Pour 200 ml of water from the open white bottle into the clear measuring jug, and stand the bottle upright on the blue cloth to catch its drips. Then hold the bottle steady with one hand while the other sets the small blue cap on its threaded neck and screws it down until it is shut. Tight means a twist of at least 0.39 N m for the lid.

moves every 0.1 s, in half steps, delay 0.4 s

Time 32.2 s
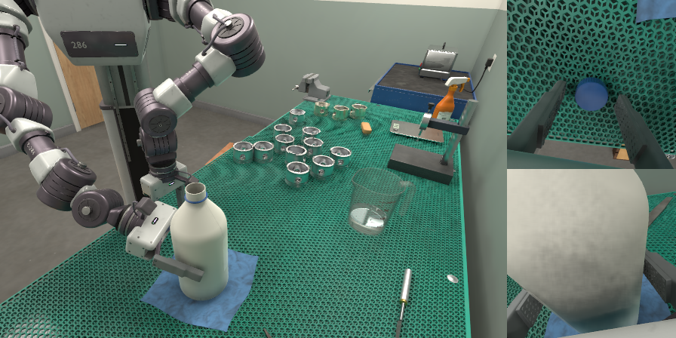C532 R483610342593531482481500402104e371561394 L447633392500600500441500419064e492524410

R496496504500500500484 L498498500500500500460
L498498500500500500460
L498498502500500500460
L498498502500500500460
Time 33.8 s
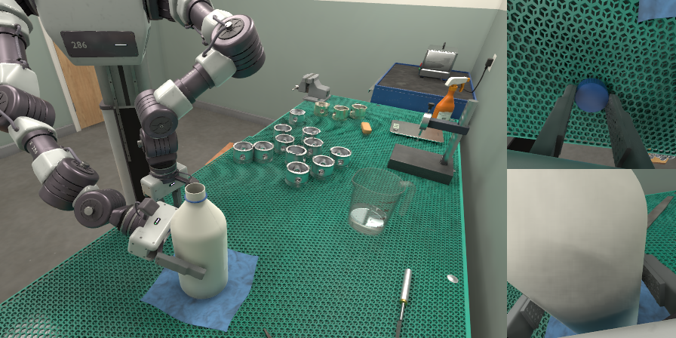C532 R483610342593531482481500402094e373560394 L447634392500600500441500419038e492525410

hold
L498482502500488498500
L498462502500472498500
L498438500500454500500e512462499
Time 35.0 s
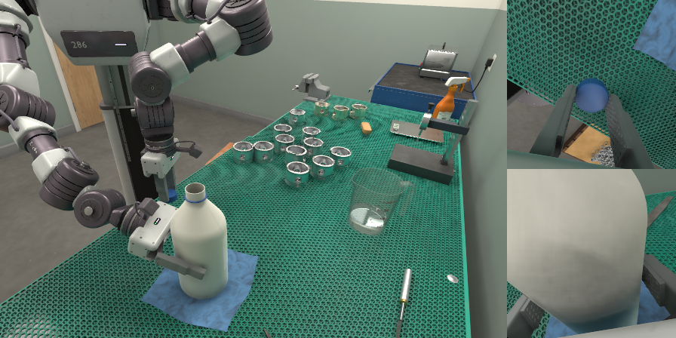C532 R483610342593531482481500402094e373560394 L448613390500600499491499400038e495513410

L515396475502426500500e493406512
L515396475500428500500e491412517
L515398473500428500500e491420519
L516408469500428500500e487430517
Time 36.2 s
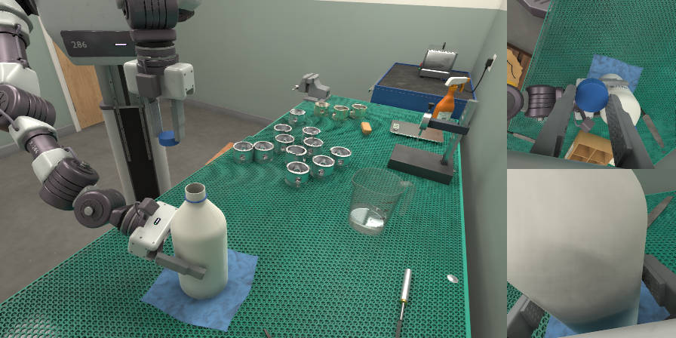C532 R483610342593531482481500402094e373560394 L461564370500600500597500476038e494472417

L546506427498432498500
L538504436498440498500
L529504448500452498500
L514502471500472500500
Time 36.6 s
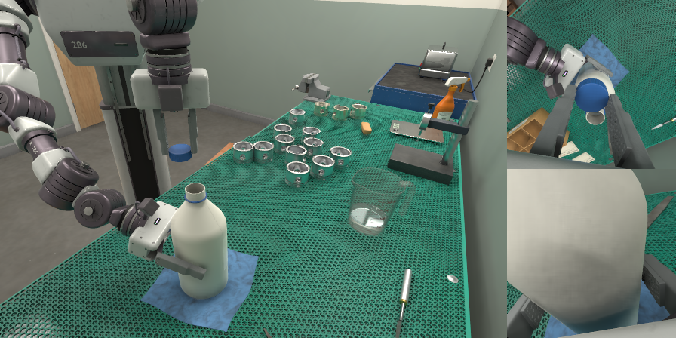C532 R483610342593531482481500402094e373560394 L470564355500600500597500523038e488475412

L503500490
hold
hold
hold
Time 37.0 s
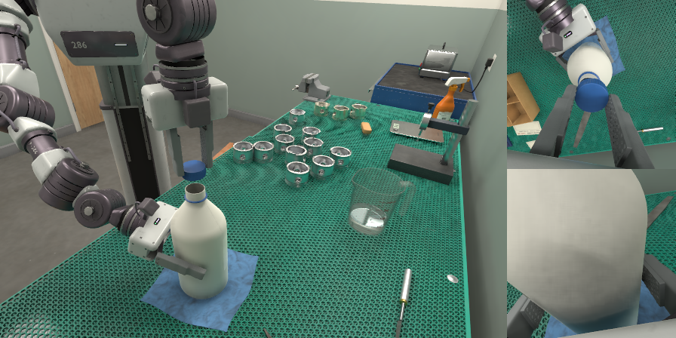C532 R483610342593531482481500402094e373560394 L477565343500600500582500557038e479481404

hold
hold
L494500506
hold
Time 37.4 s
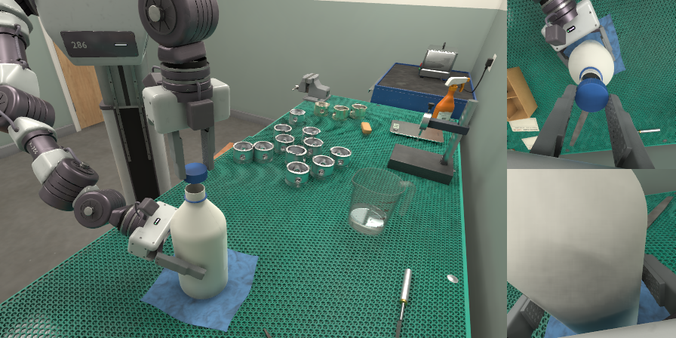C532 R483610342593531482481500402094e373560394 L478565343500600500581500558038e477482403

hold
hold
L496506504
L494514504
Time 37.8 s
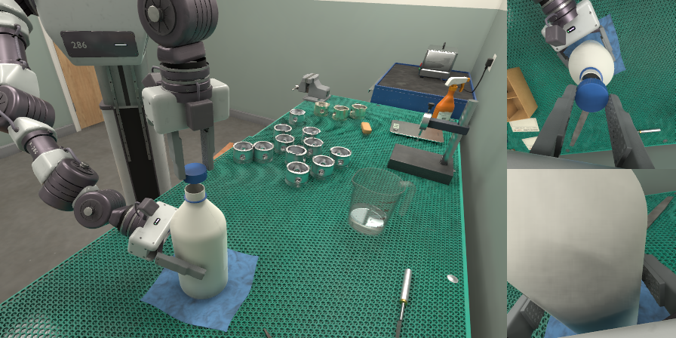C532 R483610342593531482481500402094e373560394 L477565343500600500581500558038e477482403

L494522506
L496522504
L496520504
L496516504
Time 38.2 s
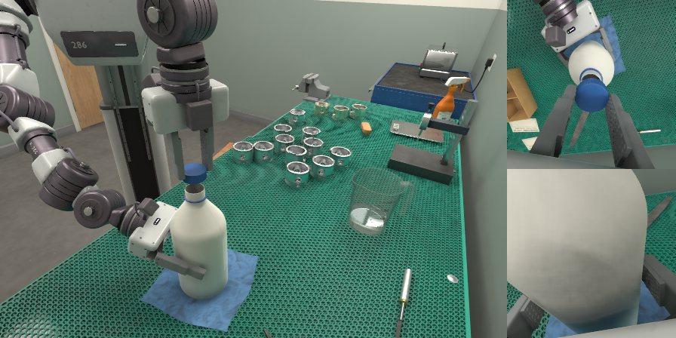C532 R483610342593531482481500402094e373560394 L477566343500600500581500558038e478482403

L496516504
L498514502
L498516502
L496514502
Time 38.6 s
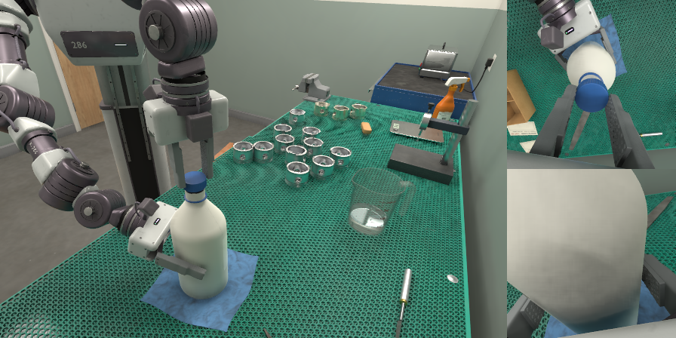C532 R483610342593531482481500402094e373560394 L477570343500600500581500558038e479485403

hold
hold
hold
L498502504500544500500e492492498
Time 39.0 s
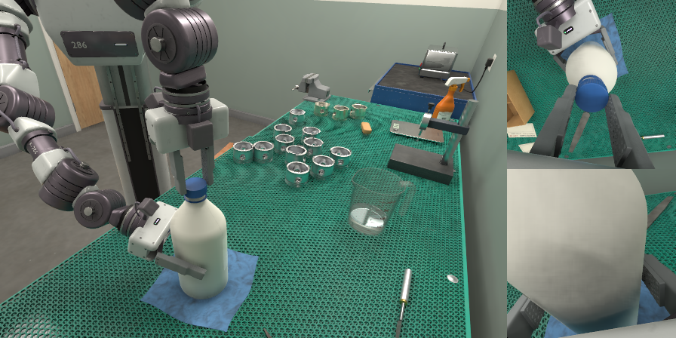C532 R483610342593531482481500402094e373560394 L477573343500600500581500558038e479487403

L498502504500590500500
L496502504500622500500
L496502504500626500500e490498497
L498502504500626500500e494506496
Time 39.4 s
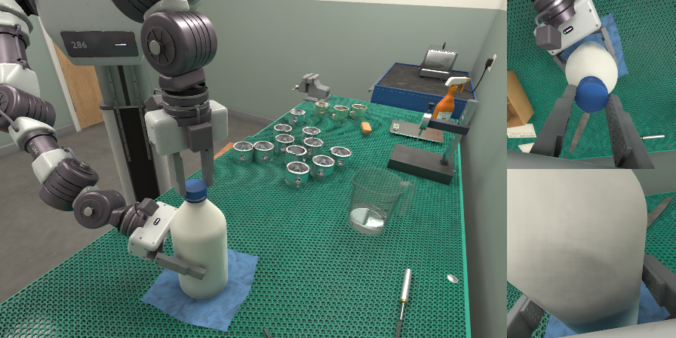C532 R483610342593531482481500402094e373560394 L477574343500600500581500558038e479487402

L498502504500626500500
R496498504500500500500 L498502504500626500500e494504496
L498502504500626500500e494510494
L498502504500626500500e496514494
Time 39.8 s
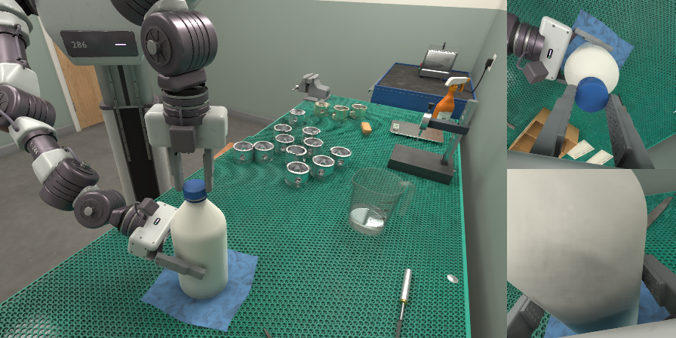C532 R483610342593531481480500402094e373560394 L477574343500600500599500488038e478484403

L498500502500626500500e494512494
L498500504500628500500
L498500504500628500500e492508494
L498500504500628500500
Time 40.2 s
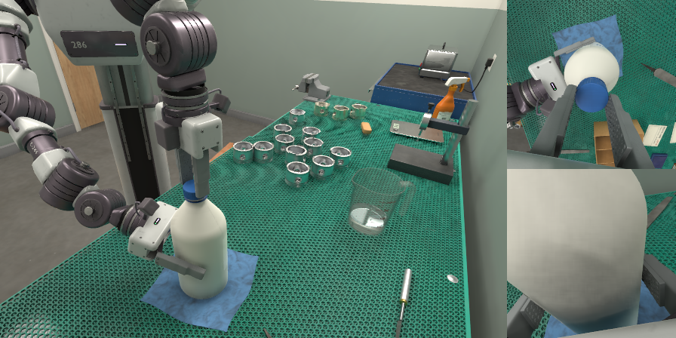C532 R483610342593531481480500402094e373560394 L477574343500600500560500420038e478483403

L500500502500626500500e492512492
L498500502500626500500e490508493
L498500502500626500500e494512494
L498500502500626500500e492508494
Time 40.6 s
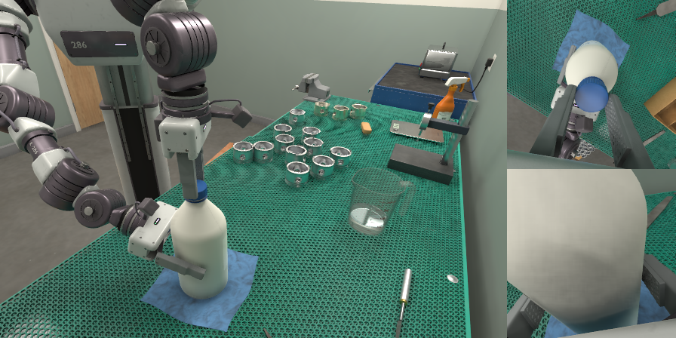C532 R483610342593531481480500402094e373560394 L477574343500600500483500401038e479483403

L498498502500626500500e492508494
R496498504 L498498502500624500500e492504496
L498498502498626500500e496508496
L498498502498626500500e494508494
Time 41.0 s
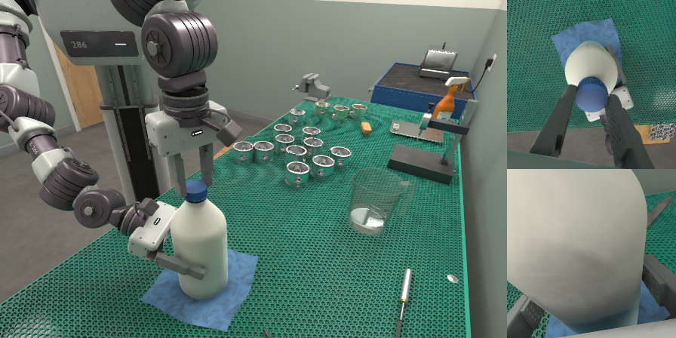C532 R483610342593531481480500402094e373560394 L477574343500600500417500444038e479484403

L498498502500626500500
L498498502500626500500e490506495
L496498502498624500500e494508494
L496498502498610500500
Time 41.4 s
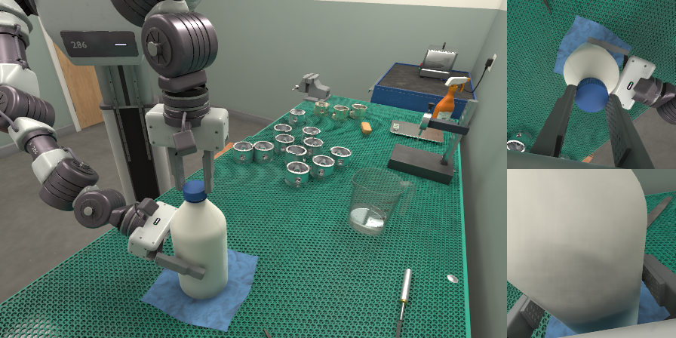C532 R483610342593531481480500402094e373560394 L477574343500600500402500522038e479484403

L496496502500590500500e492506494
L496498504500560500500
hold
hold
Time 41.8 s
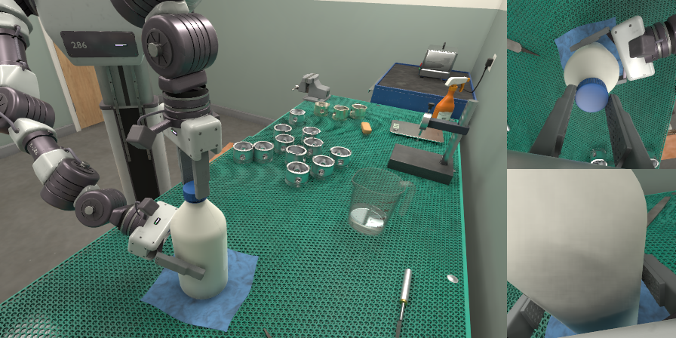C532 R483610342593531480479500402094e372561395 L477575343500600500445500584038e479484403

hold
L494498504500510500518
hold
hold
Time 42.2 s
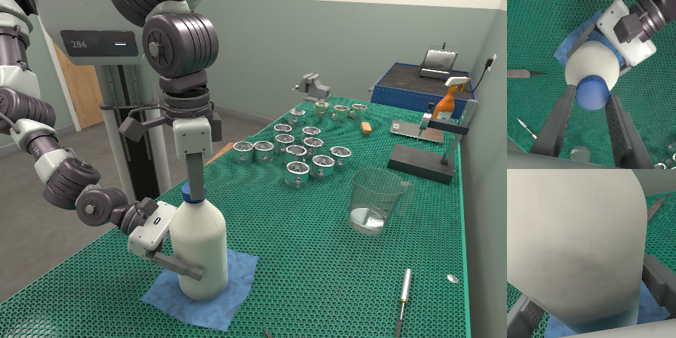C532 R483610341593530477476500403094e371562396 L477574343500600500472500596038e479484403

hold
hold
hold
R496498504500500500510 L498496504
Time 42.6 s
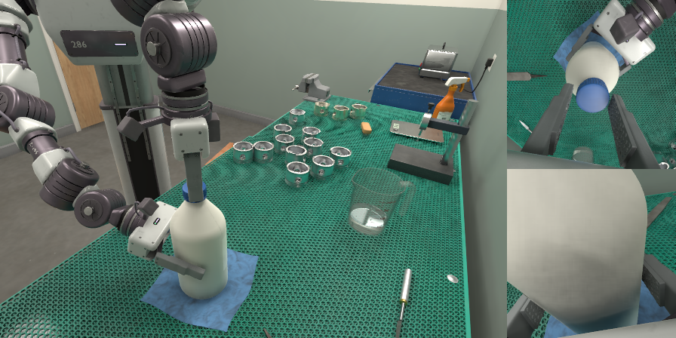C532 R483610342593531481480500402094e372561395 L477574343500600500474501597046e479484403

L498482502
L496466504
L494444508
R494494504 L493434518
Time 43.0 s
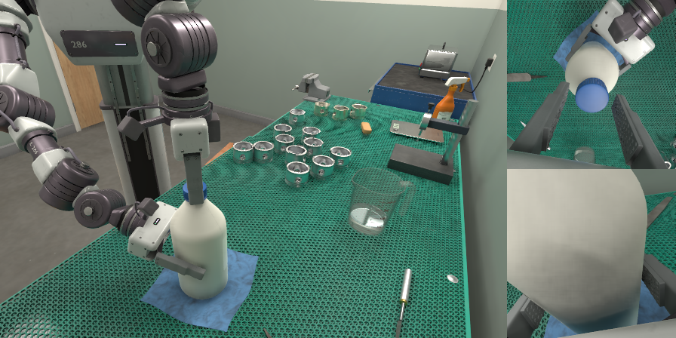C532 R483610342593531481480500402094e373560395 L477574343500600500476500597056e479484403

R478488507 L490432539
R459484510 L485440561
R431476516 L482450571
R413468521e388536500 L480456567
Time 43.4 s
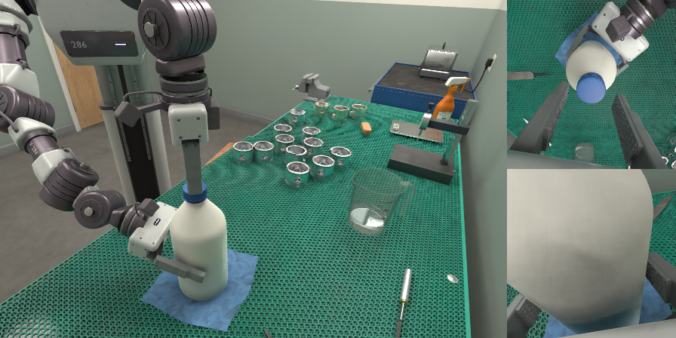C532 R483611342593531481480500402104e372560395 L477568344500600500476500597056e479480404

R399464522 L483468557
R397464522 L486476543
R405468519 L493486524
R421472519 L497494510
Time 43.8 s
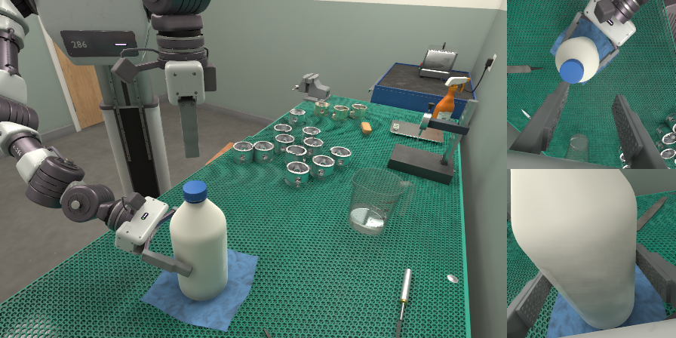C532 R475608344593531481480500402104e362564394 L474557354500600499476501597056e486471412

R451482511
hold
hold
hold
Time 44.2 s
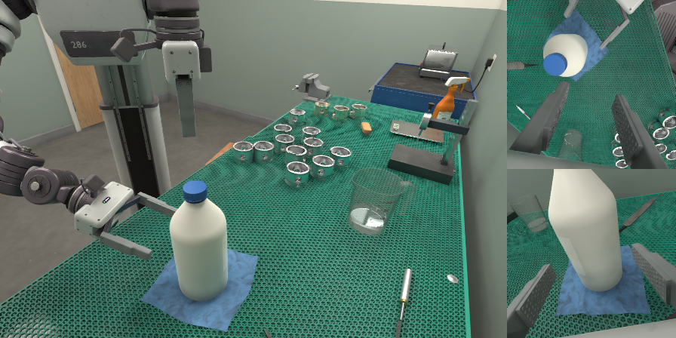C532 R457602348593531481480500402104e339569395 L472553360500600499476501597056e491467417

hold
hold
L498498502
L500498502
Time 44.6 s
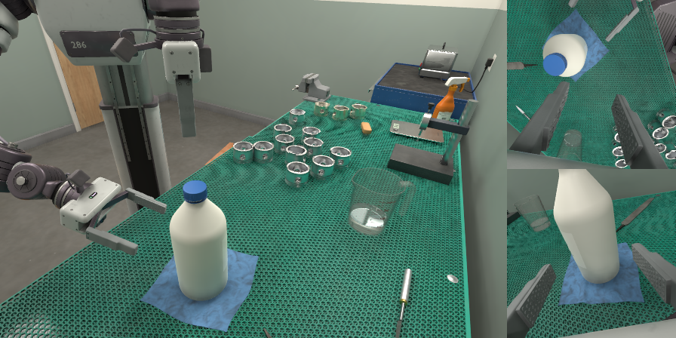C532 R452600348593531481480500402104e333569396 L472553360500600500476500597056e491467417

hold
hold
R500498502
hold
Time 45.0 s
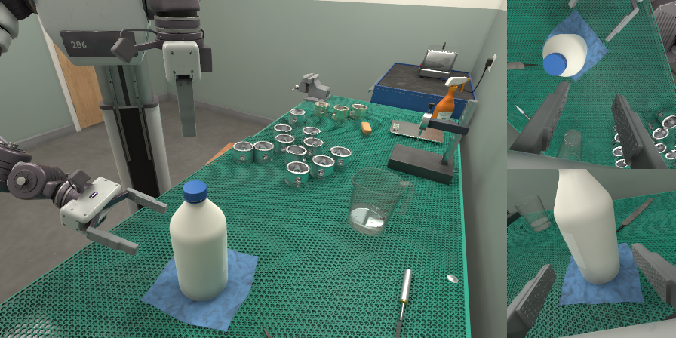C532 R452600348593531481480500402104e333569396 L472553360500600500476500597056e491467417

hold
L498498502
hold
hold
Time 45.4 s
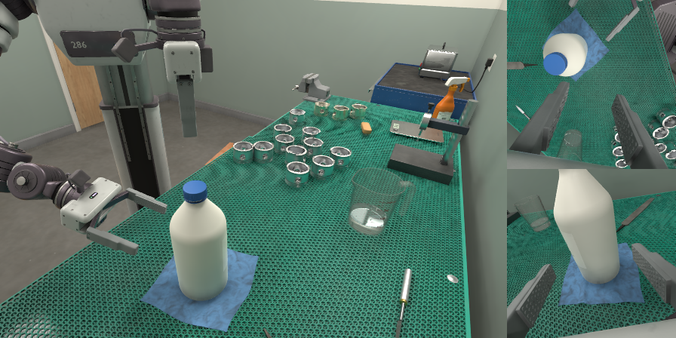C532 R453600348593531481480500402104e333569396 L473553360500600500476500597056e491467417

hold
hold
hold
hold
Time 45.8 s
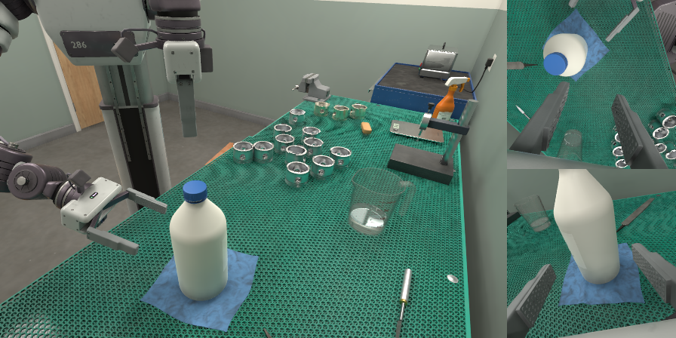C532 R453600348593531481480500402104e333569396 L473553360500600500476500597056e491467417

hold
hold
hold
hold
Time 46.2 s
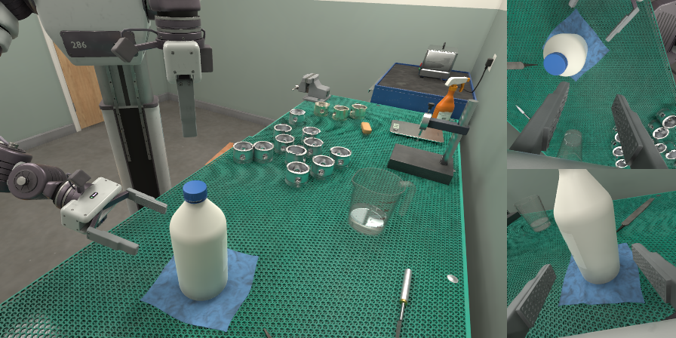C532 R453600348593531481480500402104e333569396 L473553360500600500476500597056e491467417

hold
hold
hold
hold
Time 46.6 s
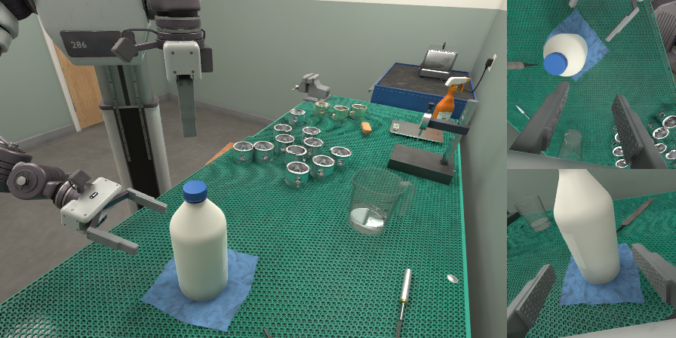C532 R453600348593531481480500402104e333569396 L473553360500600500476500597056e491467417

done
